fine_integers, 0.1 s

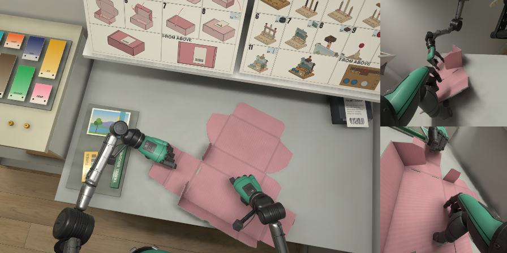R 559 -61 817, 1 1 -100, 60 80 1, 48, tips 13 2 124, 14 87 126, 6 44 73, -9 40 64, -21 39 58. L 544 211 832, -3 -43 -90, 5 90 -43, 29, tips 16 -16 107, 16 -78 107, 6 -44 75, -10 -40 66, -22 -39 60. Base. Camera 369 44 2018, 27 12 -95, 40 -92 0
55858,-6102,81688,9824,29754,125,4802,1311,233,12427,1446,8716,12570,597,4353,7304,-946,4045,6445,-2088,3900,5833,54389,21069,83179,-913,-30466,6965,2935,1561,-1627,10704,1608,-7758,10746,641,-4365,7456,-999,-4035,6635,-2161,-3934,6004,0,0,0

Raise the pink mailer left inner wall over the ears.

55676,-6189,80229,9844,29835,50,4799,1516,339,12469,1555,8933,12580,600,4355,7228,-951,4050,6363,-2143,3900,5755,54363,19566,84381,-920,-30792,5476,2922,1568,-1543,10667,1611,-7738,10730,642,-4366,7465,-1000,-4035,6643,-2144,-3935,6011,-4,-3,-2
